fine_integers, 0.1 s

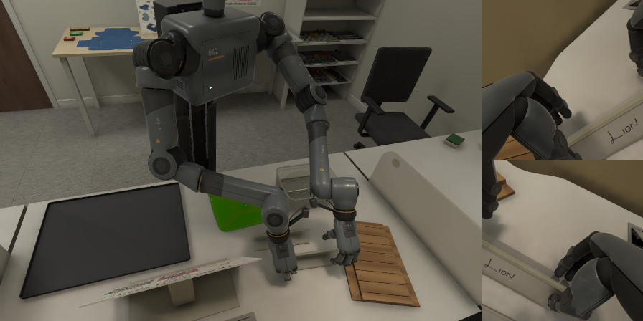R 593 -147 34, -13 32 -94, 81 -51 -28, 27, tips 17 24 123, 25 64 124, 6 70 124, -13 40 64. L 685 -29 62, -2 1 -100, -85 53 2, 60, tips 17 15 121, 25 -62 125, 6 -62 125, -14 -62 121. Base. Camera 737 -553 814, -50 54 -68, 68 73 7
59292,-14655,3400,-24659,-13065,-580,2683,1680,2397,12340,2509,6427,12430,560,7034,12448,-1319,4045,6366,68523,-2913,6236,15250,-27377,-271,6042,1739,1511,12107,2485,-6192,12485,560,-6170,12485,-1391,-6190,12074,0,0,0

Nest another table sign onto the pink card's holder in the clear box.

59513,-14744,3412,-24219,-12714,-74,1198,1749,2977,12242,2508,6213,12417,560,6624,12339,-1317,4045,6162,68550,-2920,6211,15249,-27374,-274,6045,1747,1554,12159,2531,-6202,12469,560,-6161,12487,-1423,-6166,12068,0,0,2
